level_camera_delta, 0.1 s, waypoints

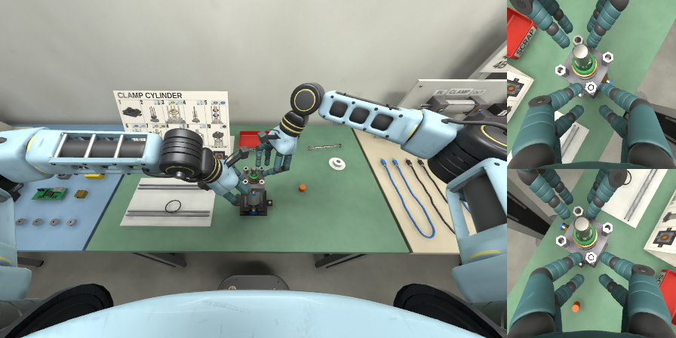R 40 427 313, -38 90 -22, -50 0 87, 23, tips 18 -20 131, 19 19 131, -19 19 131, -19 -19 131. L -40 430 245, 38 90 22, 49 1 -87, 23, tips 19 20 131, 19 -20 131, -19 -19 131, -19 19 131. Base. Head 0 54. Camera 616, 0 81 58, 100 0 0

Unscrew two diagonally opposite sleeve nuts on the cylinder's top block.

R503499494499534501491t500504500i500496500m500496500r500505500 L498498507501533498488t500493500i500505500m500504500r500495500 B500500500 E500499
